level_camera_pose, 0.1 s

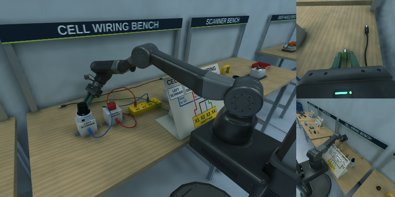R -377 531 833, -50 71 -50, -71 0 71, 25. Base. Camera 553, 1 51 86, 100 -2 0
R406633458450571450429500571025 B500500500

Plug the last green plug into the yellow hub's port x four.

R406634458450571450429500571028
